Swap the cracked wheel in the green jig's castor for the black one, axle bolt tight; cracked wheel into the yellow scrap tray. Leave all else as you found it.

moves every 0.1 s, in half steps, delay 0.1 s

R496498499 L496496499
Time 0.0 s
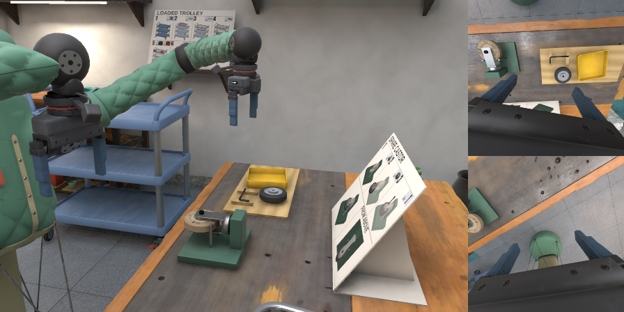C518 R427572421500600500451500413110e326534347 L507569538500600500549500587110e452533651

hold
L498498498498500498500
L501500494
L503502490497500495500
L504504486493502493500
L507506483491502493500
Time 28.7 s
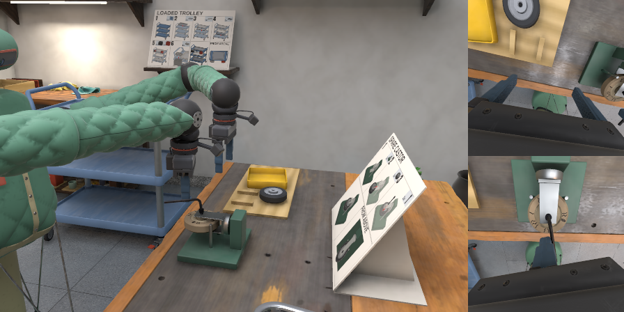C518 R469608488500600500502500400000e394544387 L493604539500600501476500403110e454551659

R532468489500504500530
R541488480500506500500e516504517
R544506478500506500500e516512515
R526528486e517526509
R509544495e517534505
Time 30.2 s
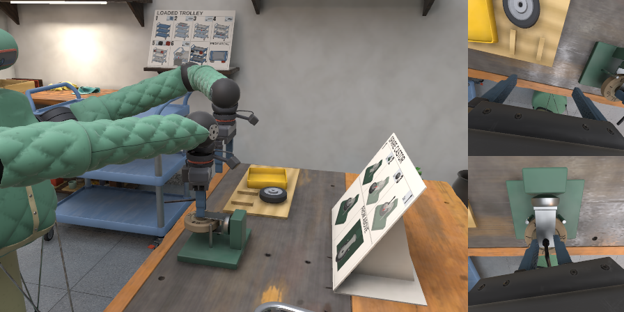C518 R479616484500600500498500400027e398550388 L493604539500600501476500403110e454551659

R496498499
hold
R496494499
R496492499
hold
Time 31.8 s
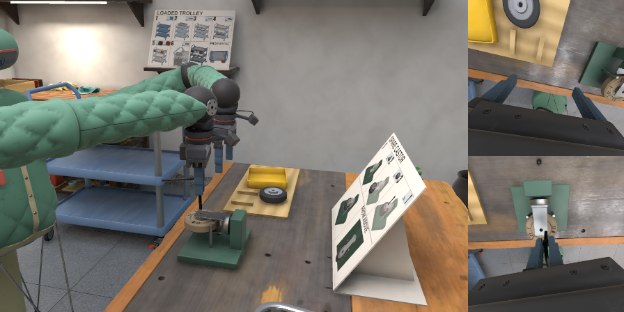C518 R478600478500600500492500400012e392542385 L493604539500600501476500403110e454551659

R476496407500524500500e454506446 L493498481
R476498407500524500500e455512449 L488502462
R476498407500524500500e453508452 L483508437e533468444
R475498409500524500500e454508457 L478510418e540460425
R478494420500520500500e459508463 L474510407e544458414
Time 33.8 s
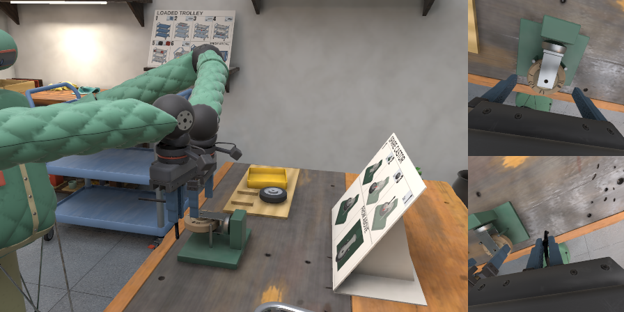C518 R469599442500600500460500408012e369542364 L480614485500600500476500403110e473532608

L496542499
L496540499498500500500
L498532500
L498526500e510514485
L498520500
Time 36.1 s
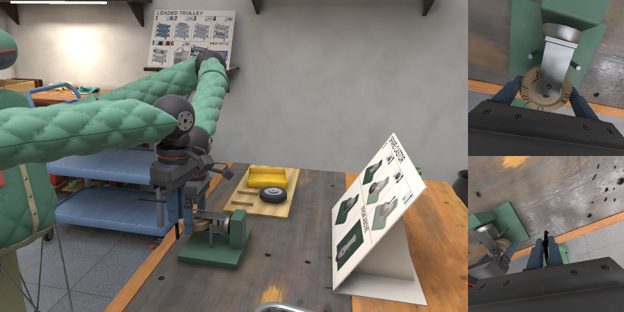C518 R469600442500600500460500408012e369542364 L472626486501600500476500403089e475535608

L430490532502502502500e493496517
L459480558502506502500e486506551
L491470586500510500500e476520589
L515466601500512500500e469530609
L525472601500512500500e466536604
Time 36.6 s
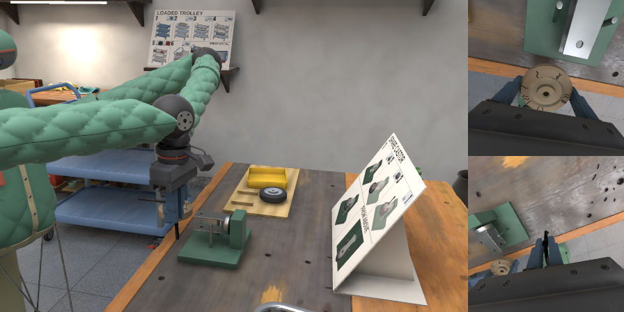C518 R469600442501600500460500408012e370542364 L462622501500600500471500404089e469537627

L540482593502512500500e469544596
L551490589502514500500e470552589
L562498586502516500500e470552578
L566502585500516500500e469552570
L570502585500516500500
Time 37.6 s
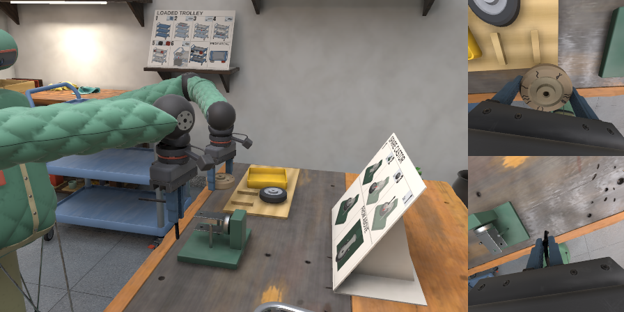C518 R469600442500600500460500408012e369542364 L493622548500600500447500415089e449566668

L568502583500514500500e475524529
L568504583502516500500
L570502584502516498500
L570504585500514498500
L570502585500514498500
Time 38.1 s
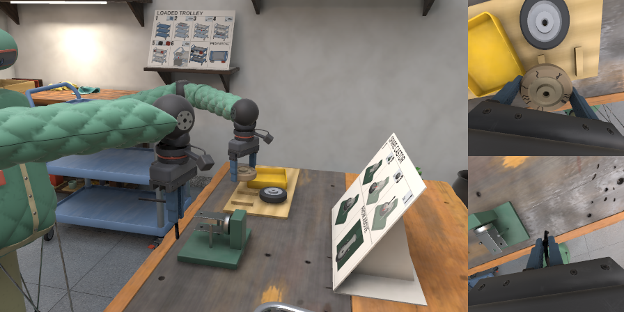C518 R469600442500600500460500408012e369542364 L512623570500600500436500423089e442574676

L567502581500514498500
L558502570502514498500
L550500560502512500500e500498500
L538498544500508500500e505490495
L524496530500506498500e507494493
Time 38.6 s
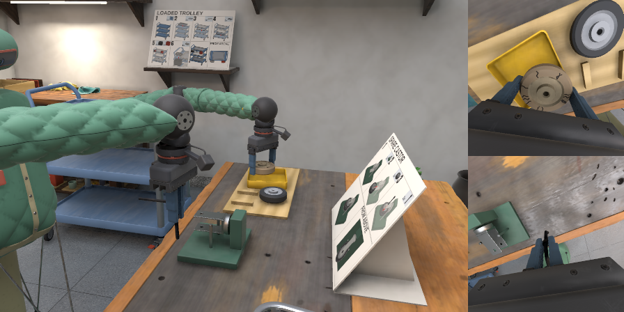C518 R469600442500600500460500408012e369542364 L528625589499600500427499432089e439576679

L510496516
hold
hold
hold
L500510500
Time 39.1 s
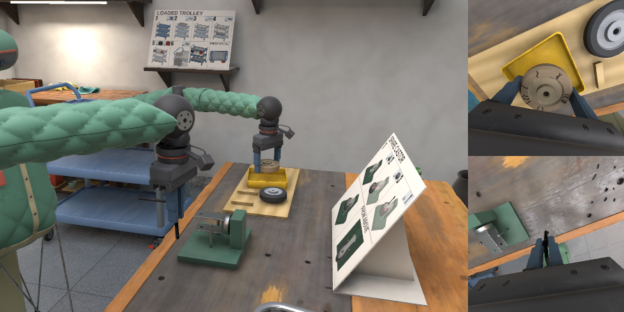C518 R469600442500600500460500408012e369543364 L530625592500600500426500433089e438577680

L502526500
L500532500
L498528500
L496522499
L496518499
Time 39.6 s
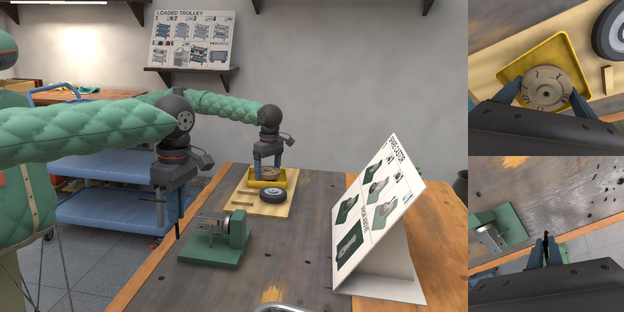C518 R469600442500600500460500408012e369543364 L531633592500600500426500433089e439578680

L496512499
L498506500500500500515
L498500500
hold
hold
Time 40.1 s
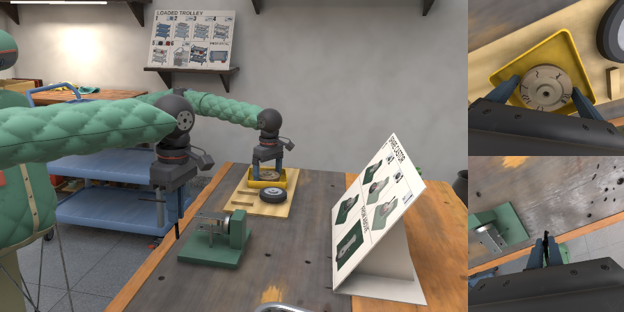C518 R469600442500600500460500408012e369543364 L531636592500600500426500433104e439579680

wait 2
L498468500
L498440498
L496426483500496500500
L498434463500494500503
L500458431500488500500
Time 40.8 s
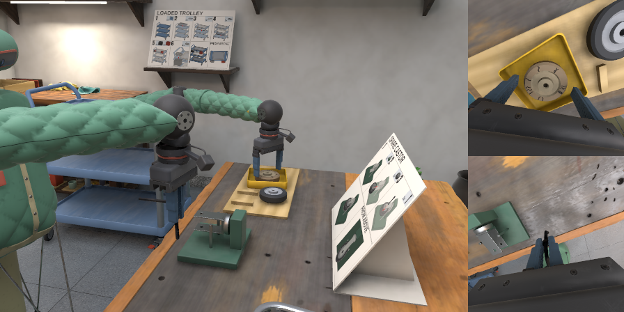C518 R469599442500600500460500408012e369543364 L531625590500600500427500432104e441576678

L502486407500484500504
L502504395500482500500
L502504395500480500500
L501502403500482500500
L500500421500486500500
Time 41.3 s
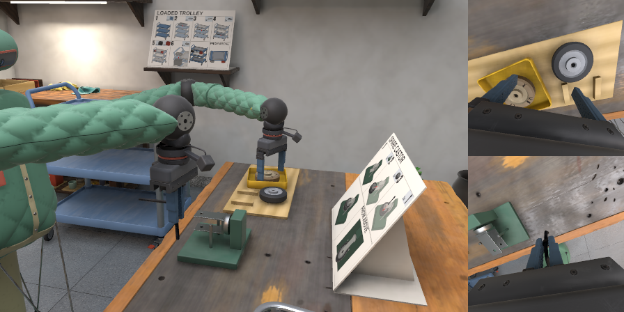C518 R469600442500600500460500408012e369543364 L532623566500600500438500421108e454566663

L499498441498490500500
L498498461498494500500
L499498480500496500500
hold
hold
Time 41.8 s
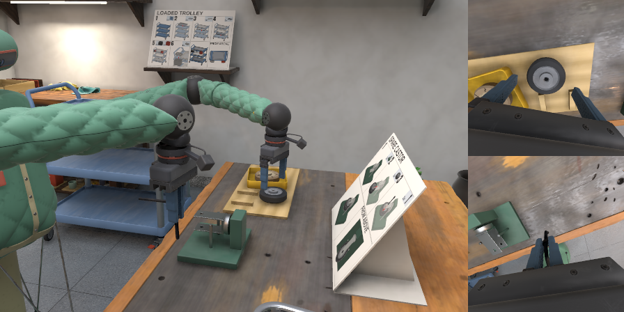C518 R469600442500600500460500408012e369542364 L532624554499600500444500417108e459564657

hold
hold
L498512502
L498530502
L498540502
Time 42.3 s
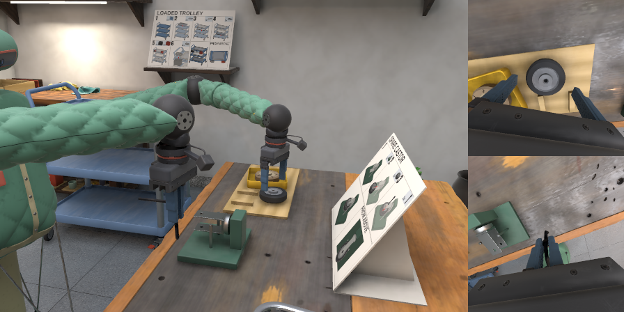C518 R469600442500600500460500408012e369542364 L532627554500600500444500417108e459565657

L496538499e509508491
L496532499e510502489
L496526499
L498518500
L498510500
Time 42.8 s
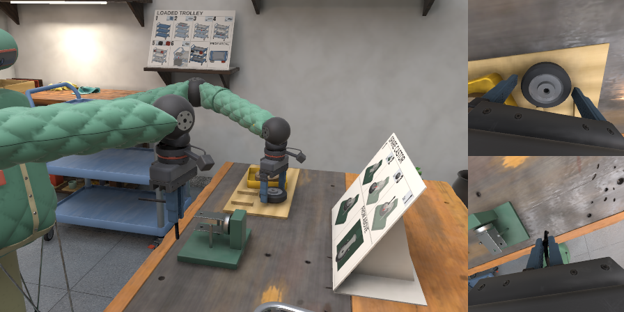C518 R469600442500600500460500408012e369542364 L532636554499600500444500417108e459567657

hold
L498498500
L498496500500500498460
L496496497500500498460
L496496499500500500460
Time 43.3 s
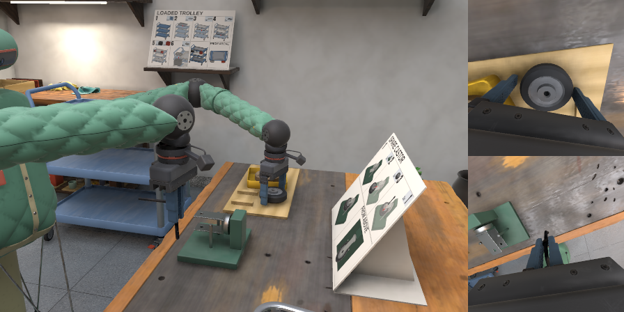C518 R469600442500600500460500408012e369542364 L532637554500600500444500417090e459567657

L498496500500500500460
L498496500500500500490
L498496500500500500490
L498496500500500500490
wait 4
L498468500
L494440497
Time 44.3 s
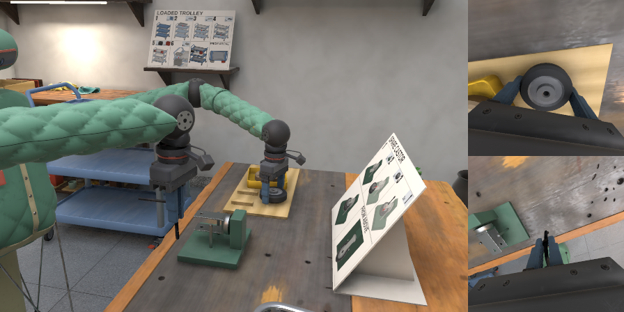C518 R469600442500600500460500408012e369542364 L532635554500600500444500417088e459567657

L482428487500498500500
L463436476500496500500e503480490
L439458460500492500500e506480487
L421480446500488500500e511484481
L412494440500488500500e513488480
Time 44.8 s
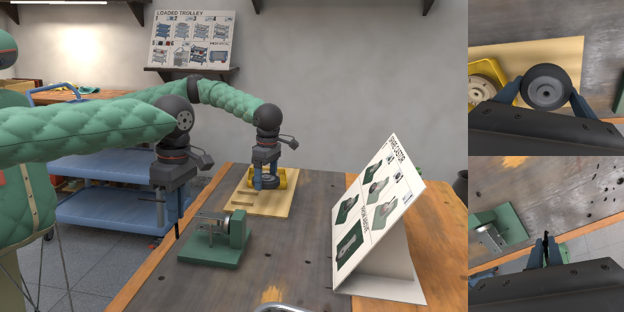C518 R469599442500600500460500408012e369542364 L521623547500600500449500414088e459562657

L408498438500488500500e516488476
L410498440500488500500e519486470
L410498440500488502500e522484465
L408496438500488502500e524484461
L408496438500488500500e525480457
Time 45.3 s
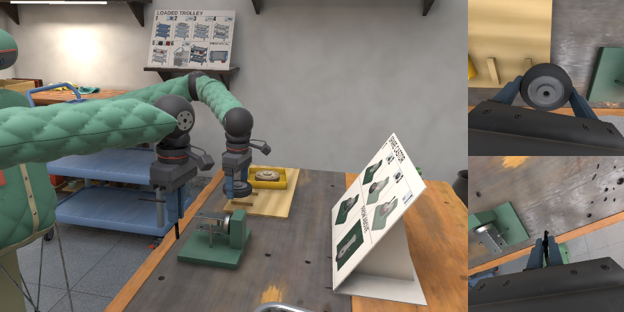C518 R469600442500600500460500408012e369542364 L498624531500600500458500409088e462558651

L408496438500488500500e525476455
L410498438500486500500e528478448
L410498438500486500500e529474442
L410498438500488502500e530474438
L412498438500488502500e531474432
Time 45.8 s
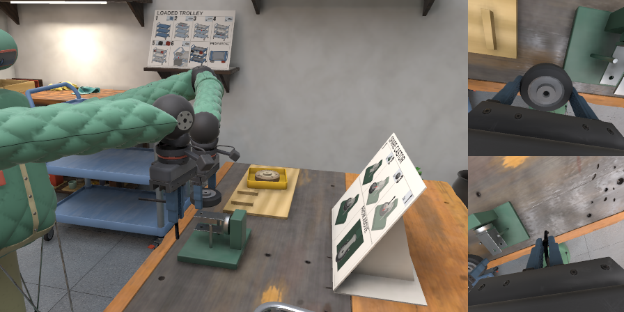C518 R469600442500600500460500408012e369542364 L475624514500600501470501405088e468551639

L421498437498488500500e530474426
L440498430498492500500e531474418
L461500425500496500500e532478410
L483502427e530484409
L498502435
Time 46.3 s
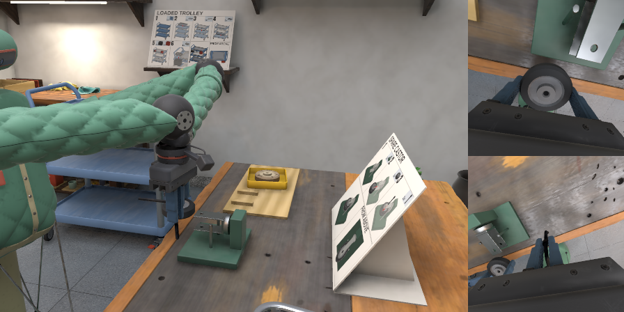C518 R469600442500600500460500408012e369542364 L462625496500600501476501403088e475544618

L503500454
L501498470
L498496484
hold
hold
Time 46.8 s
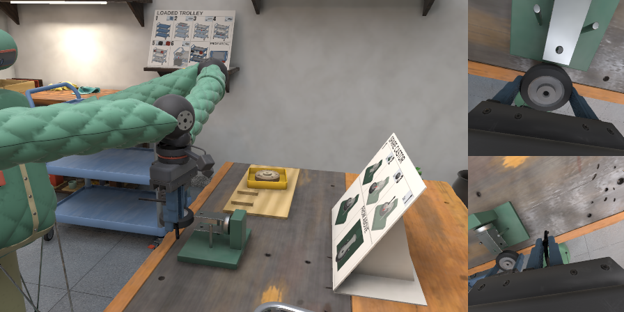C518 R469599442500600500460500408012e370542364 L463625489500600500476500403088e477543611

hold
L515496496500498500500
L530496490
L536498489
L534498489
L519496493
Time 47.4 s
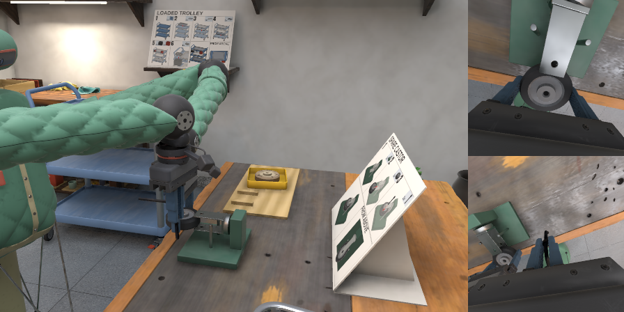C518 R469600442500600500460500408012e369542364 L469626487500600500476500403088e478544610

hold
hold
hold
hold
hold
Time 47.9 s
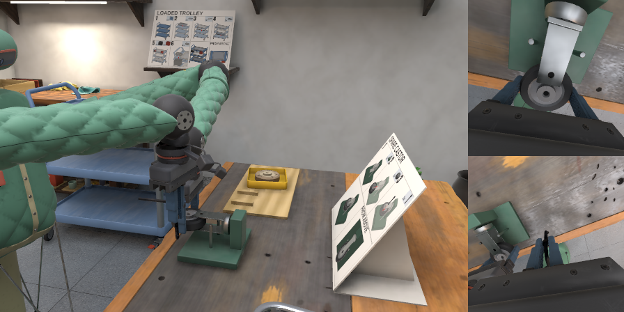C518 R469599442500600500460500408012e369542364 L471626487500600500476500403088e478544610

L502498498
L504496499498500500500
L507496497
L507496497
hold
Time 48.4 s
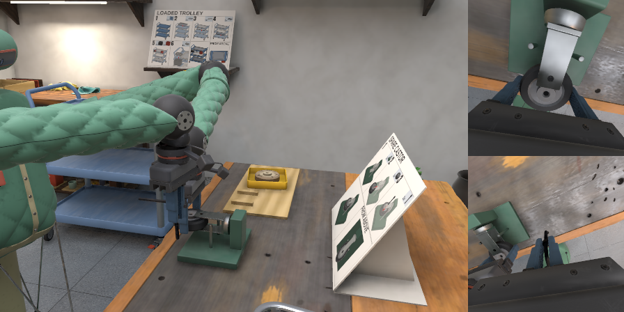C518 R469600442500600500460500408012e369542364 L473626486500600499476499403088e478545610

L500496500
hold
hold
L505496497e504500488
L511496496e504500484
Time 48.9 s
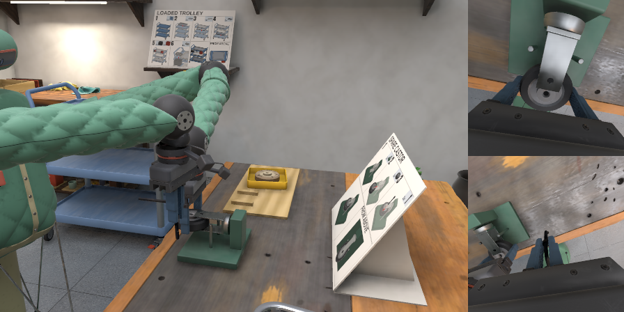C518 R469600442500600500460500408012e369542364 L473626486500600499476499403088e478545610

L515496494
L517496494
L517496494
L515496496
L510496498
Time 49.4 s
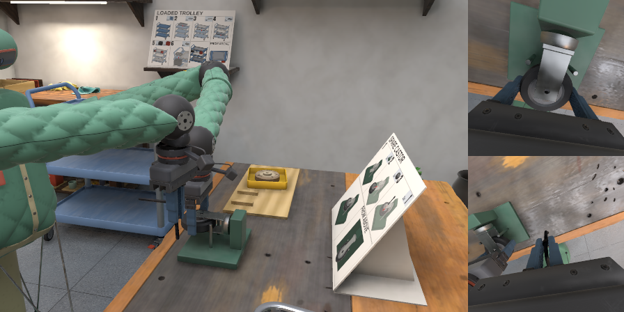C518 R469600442500600500460500408012e369542364 L478626485500600499476500403088e479545609

L505496497500500500522
hold
hold
L498496500
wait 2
L498468500
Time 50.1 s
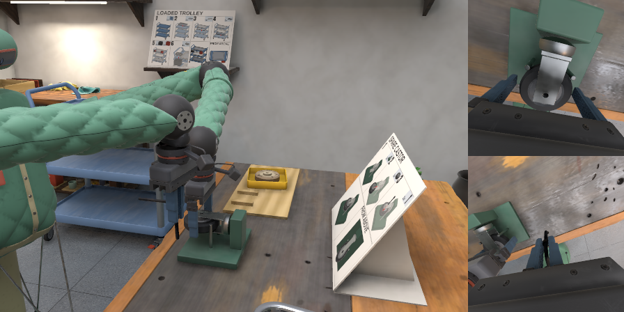C518 R469600442500600500460500408012e369542364 L479626484500600499476499403110e479545609

L498440502500500500495
L500420510496502501500e488480514
L506420525491502503477
L518434551483504506500
L527460575474506508482
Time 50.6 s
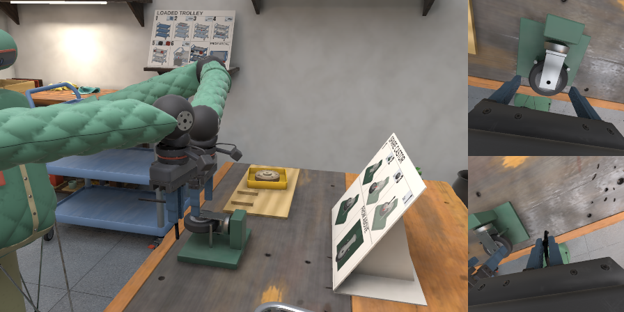C518 R469599442501600500460500408012e370542364 L480610488499600495475495403087e474543620

L533470590468508509500
R500498502 L533470592468510511482e454564627
R500498514 L531468590468510511500
R503498531 L529468585470508510482
R512500556 L529468587470508510500
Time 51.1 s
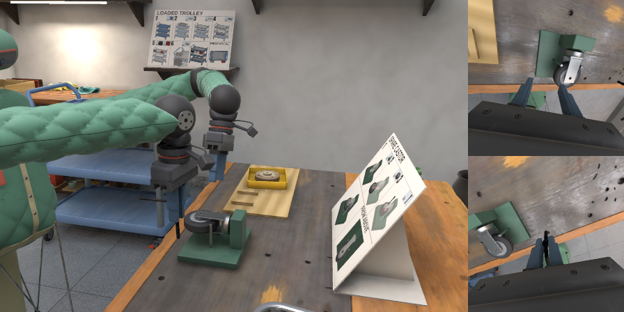C518 R470600444500600500460500408012e371542366 L489602511488594468470466411040e461560653

R517500577 L529468585468508511492
R519500588e563498554 L524476568468508511500
R519500588e560498556 L515482545466508511500
R517500586502500500500e560500558 L502488516466510511500
R516502581e558504557 L496494499466510511500
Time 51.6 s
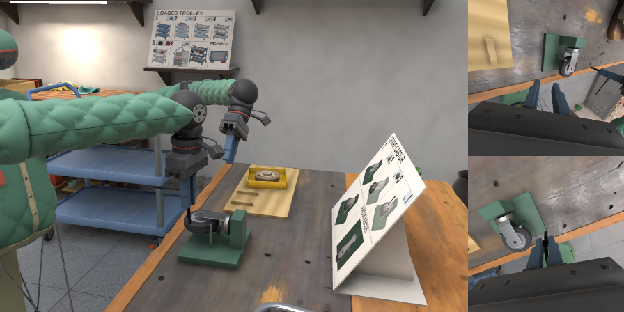C518 R475600465500600499460499408012e385540378 L496596529476579443468438428024e448573670

R513504571e553506553 L493498493466510511500
R513508561e547510548 L493498495466508511500
R509508546 L495496495470508510500
R505506533 L495494495474506508500
R501504520 L495494495481504507500
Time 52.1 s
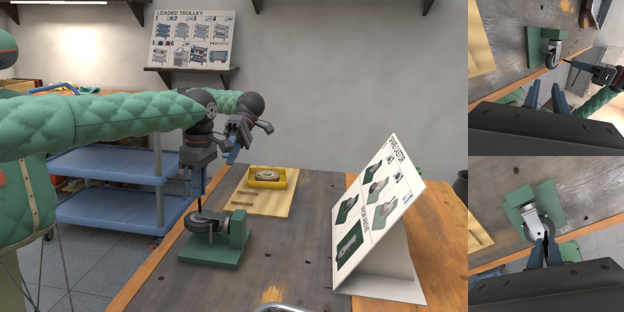C518 R479603482500600500460500408012e394540388 L495596528465557426470418451024e445578674

R500502514 L496496497487502504500
R499500508 L496496497494502501500
hold
hold
hold
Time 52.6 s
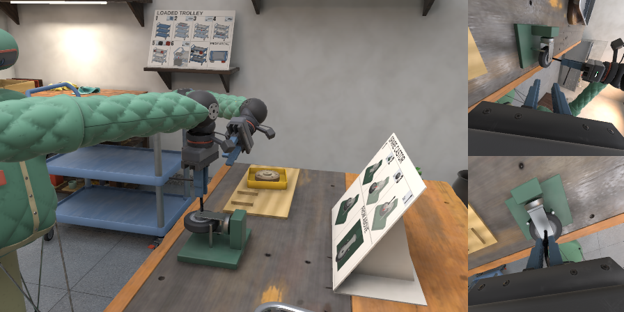C518 R479604484500600500460500408012e395541389 L495596527462550422471414459024e445579675

R498502500502500502500
R498506502503500507500
R498504502503500507500
hold
hold
hold
